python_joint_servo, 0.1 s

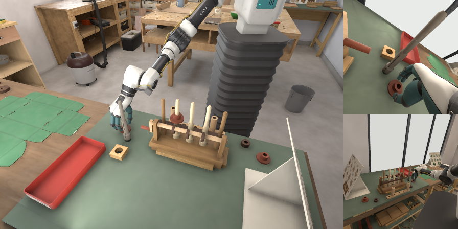R joints 17 41 54 25 -44 23, 446 -643 46, 0 0 -100, 78 -63 0, 37, tips 15 21 125, 23 73 126, 6 73 126, -10 40 66, -22 39 59. Torso joints 447. Base. Camera 1037 -431 607, -76 0 -65, -1 100 1
arm.servo_j([0.294, 0.712, 0.948, 0.445, -0.765, 0.406])
arm.gripper.move(0.037)
arm.move_thumb(0.015, 0.021, 0.125)
arm.move_index(0.023, 0.073, 0.126)
arm.move_middle(0.006, 0.073, 0.126)
arm.move_ring(-0.010, 0.040, 0.066)
arm.move_little(-0.022, 0.039, 0.059)
torso.move(0.447)
base.move(0.000, 0.000, 0.000)

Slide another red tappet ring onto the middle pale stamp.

arm.servo_j([0.304, 0.701, 0.918, 0.440, -0.745, 0.394])
arm.gripper.move(0.025)
arm.move_thumb(0.015, 0.027, 0.125)
arm.move_index(0.023, 0.066, 0.126)
arm.move_middle(0.007, 0.067, 0.126)
arm.move_little(-0.021, 0.039, 0.059)
